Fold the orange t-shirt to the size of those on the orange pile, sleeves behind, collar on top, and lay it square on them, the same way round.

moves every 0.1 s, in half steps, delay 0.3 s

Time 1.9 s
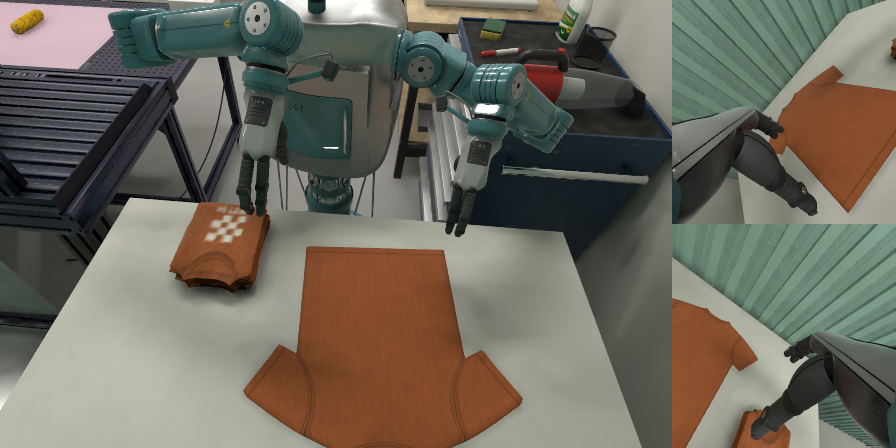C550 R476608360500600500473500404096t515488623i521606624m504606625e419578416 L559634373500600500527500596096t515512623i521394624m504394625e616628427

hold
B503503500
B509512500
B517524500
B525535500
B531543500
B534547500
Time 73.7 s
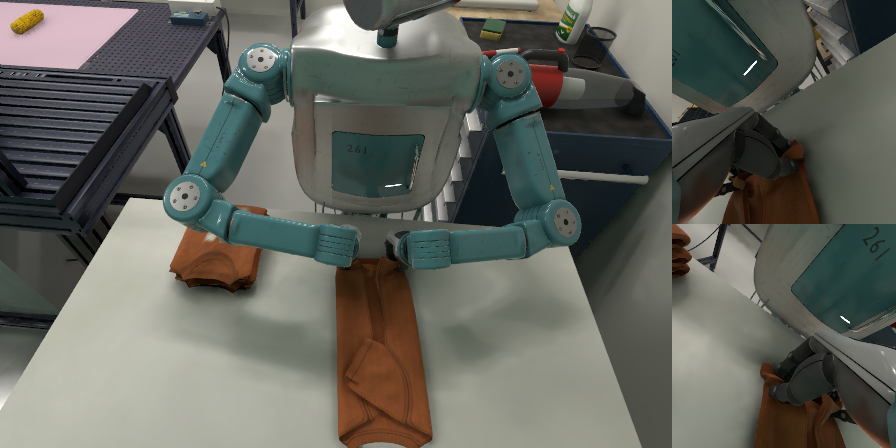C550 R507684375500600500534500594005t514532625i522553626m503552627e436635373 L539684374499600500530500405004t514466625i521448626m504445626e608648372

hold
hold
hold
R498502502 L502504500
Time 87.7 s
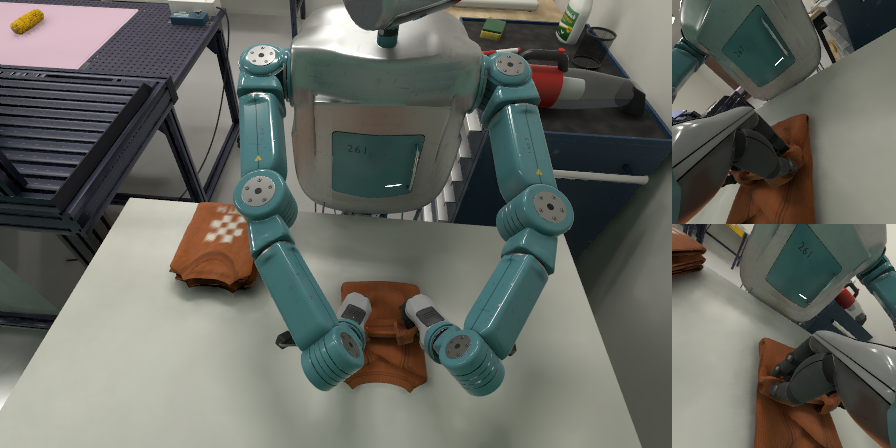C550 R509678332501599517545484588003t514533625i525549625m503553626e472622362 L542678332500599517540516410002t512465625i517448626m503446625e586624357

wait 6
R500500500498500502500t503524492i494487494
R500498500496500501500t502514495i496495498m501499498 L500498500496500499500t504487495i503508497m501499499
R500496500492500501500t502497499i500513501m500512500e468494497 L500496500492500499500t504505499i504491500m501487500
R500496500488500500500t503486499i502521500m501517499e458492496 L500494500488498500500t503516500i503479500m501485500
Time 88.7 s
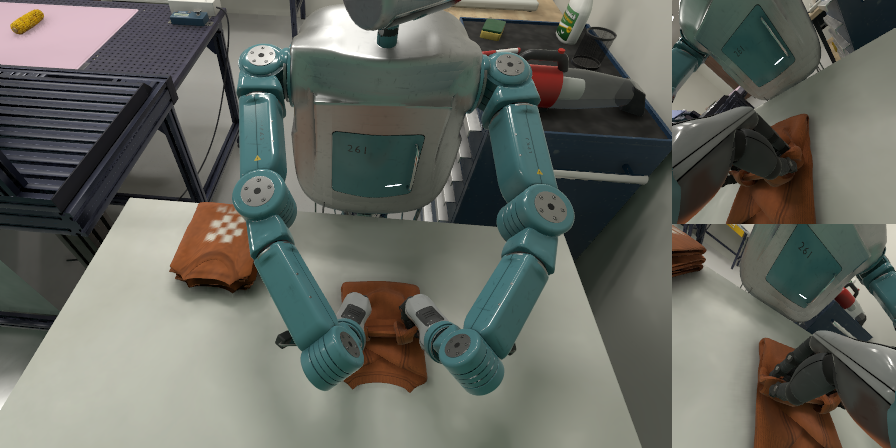C550 R509678332501599517545484588003t514533625i525549625m503553626e471622362 L542678332500599517540515410002t512465625i517448626m503446625e587624357

R498494500486500500500t502483500i500524499m500520499 L500494500486498500500t502518500i502479500m500481500
R500494502486500500500 L500492500486500500500i501483499m500488500
R500492502486500500500t500494500i500507499m500506500 L500492500486500500500t500505499i501493499m500494500
R500494500486500500500t500499500i500501500 L500494500486500502500t500501500
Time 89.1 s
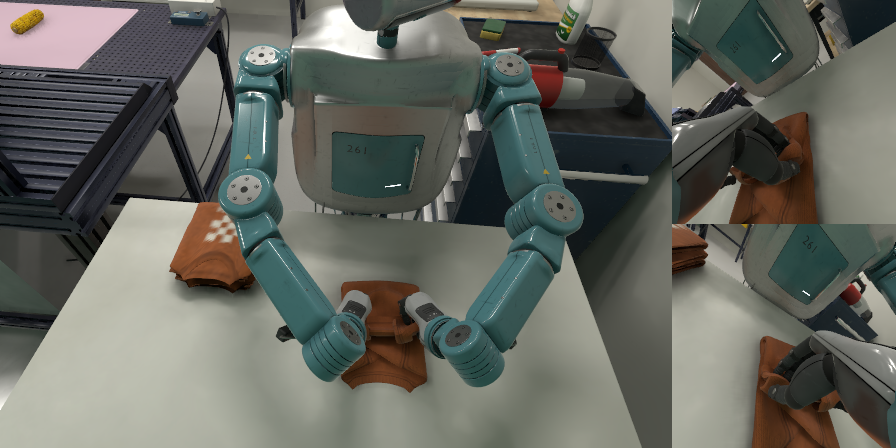C550 R509677332500600510545491589023t515527624i522565626m504566625e466621361 L542677331500599510541509409024t515473625i520435626m504434625e590624357

R500494500486500500500 L500494502486500502500
R500494500488500500500 L500494502488500500500
R500494500490500499500 L500496500490500501500
R500496500494500499500 L500498500494500499500
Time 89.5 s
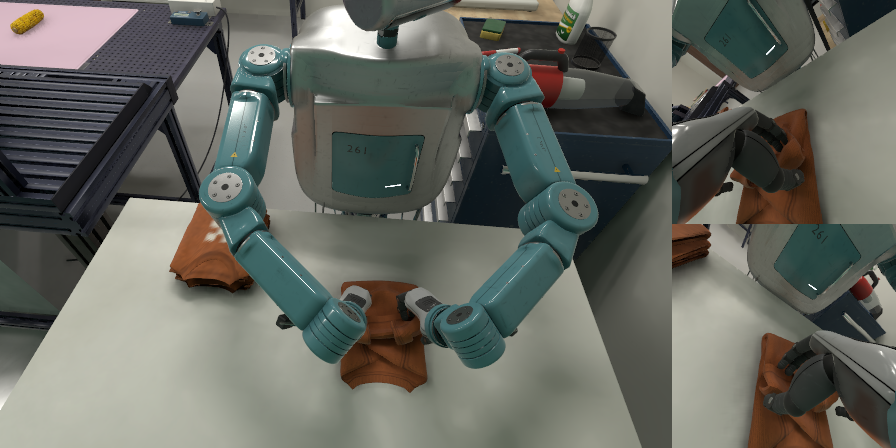C550 R509676332499600499545501590042t515518624i521576625m504575625e458621361 L542676331500600499540499409042t515482624i521425625m504425625e596623357

hold
L500500500500500500500
L500500500
hold
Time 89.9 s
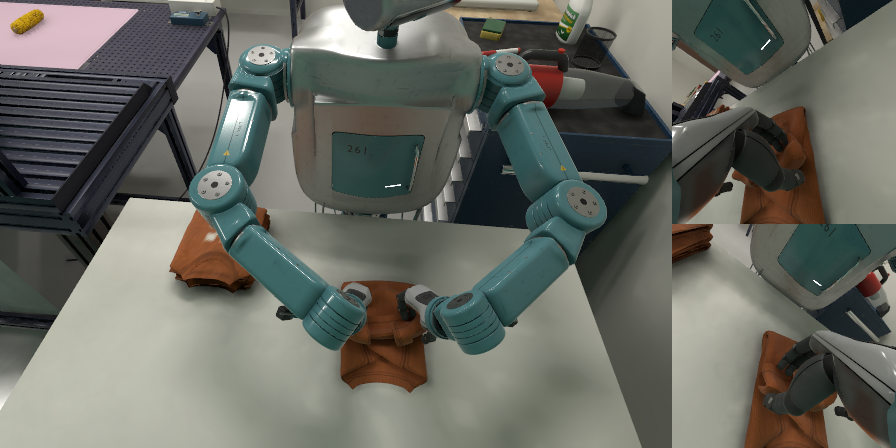C550 R509675332500600493545506589042t515518624i521575625m504575625e454620362 L542675331500600493540494409042t515482625i522425625m504425625e599623358

hold
R498498512496498501500 L502496510496502499500
R495494523492496501500 L505492523492502501500e531492507
R492492527490496501500 L506492527490504501500
R495494523490496501500 L506494525490504501500
R497498518490496501500 L504498517490504501500
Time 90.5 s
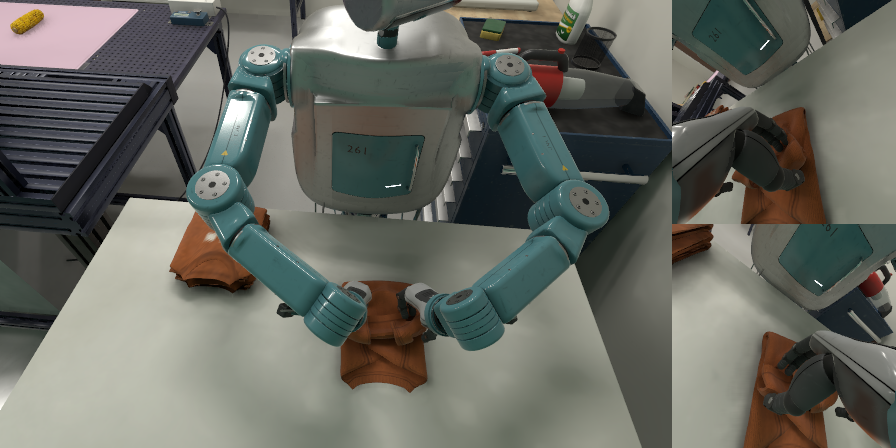C550 R509675333499600491544508590042t515518624i521575625m504575625e453620362 L542674332500600491540492409042t515482625i522425625m504425625e600623358

R498500512490498499500 L502500512490502501500
R499504508490498499500 L501502508492502501500
R501508506492498501500 L501508506492500501500
R501510504492500501500 L501512504492500501500
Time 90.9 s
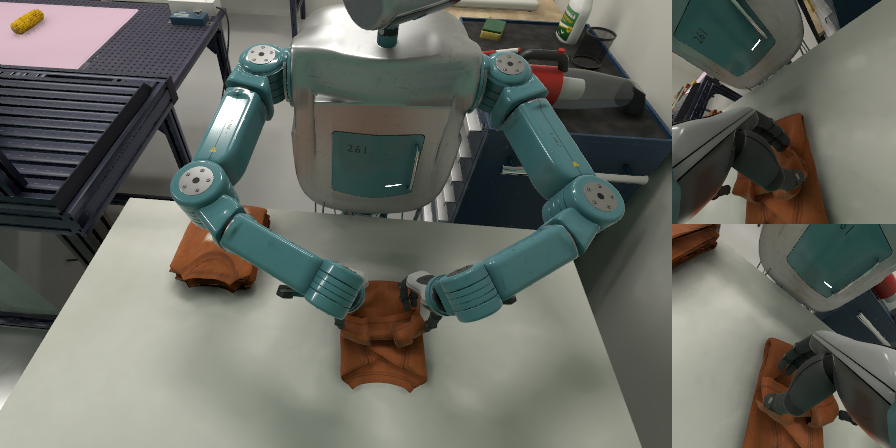C550 R508673337499599484541515590042t515518624i521575625m504575625e446619363 L543673336500599484538485409042t515482625i522424625m504425625e607622359

R499512504492502501500 L501512504492500501500
R497512504492500501500 L499510504492500499500
R500508502492500499500 L500508502492500499500
R500504498494500499500 L500504498494500501500
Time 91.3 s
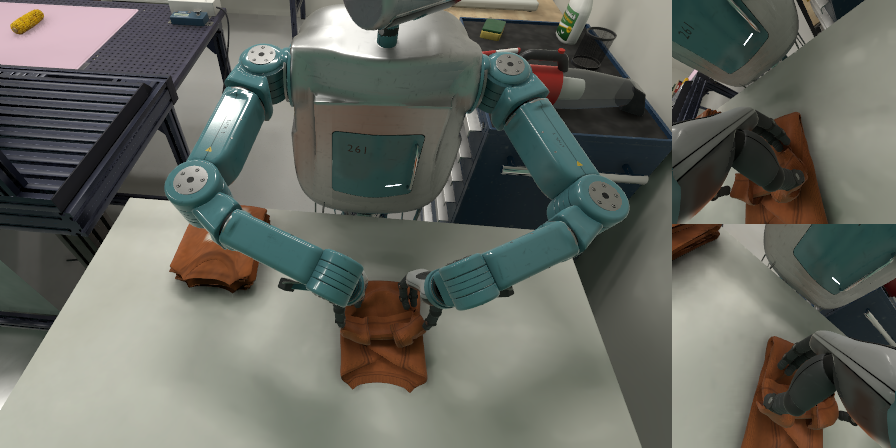C550 R508675338499597477541522589042t515518624i521575625m504575625e444620364 L544675337499597477537479410042t515482625i522424625m504425625e610622360

R499502492496500499500 L499502492494500501500
R500500484496500501500 L500500486
R501498480496500501500 L499498480496500499500
R500498474496500499500 L500498474
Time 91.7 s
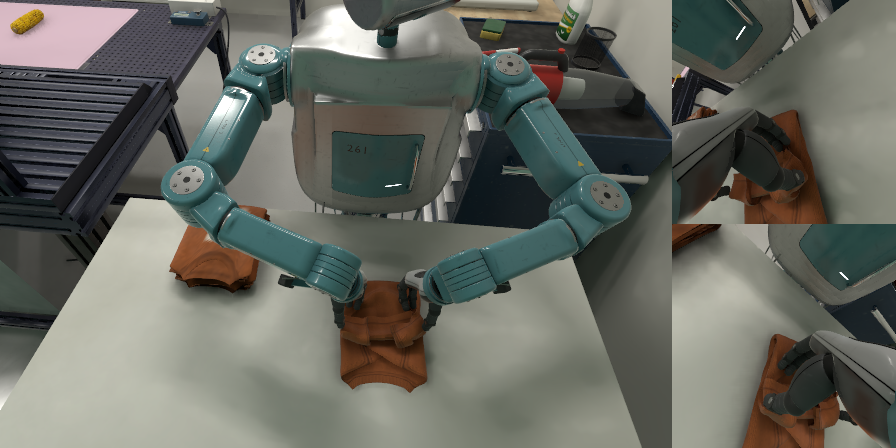C550 R508676338499596472541526588042t515518624i521575625m504575625e442620365 L544676338499596473537475411042t515482625i522424625m504425625e611623361

R500498470496500499500e511490494 L498498469496500499500
R499498467496500499500e513488494 L499498465
R499498465496500499500 L499498465496500499500
R499498465496500499500 L499498465496500501500
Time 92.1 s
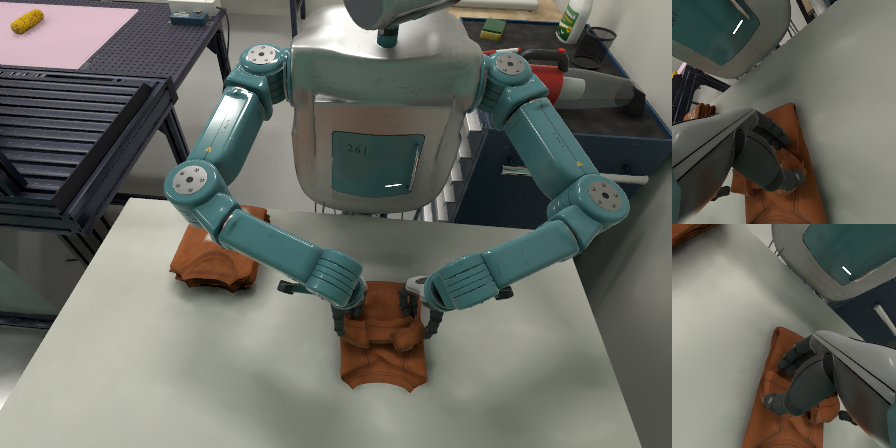C550 R508676333499595469541528587042t515518624i521575625m504575625e443620364 L544676333499595470537472412042t515482625i522424625m504425625e610622360

R501498468496500501500 L499500467496500501500
R499498467496500501500 L501500468496500499500
R500500470496500499500 L500498472496500499500
R498500471496500499500 L500498472496500499500
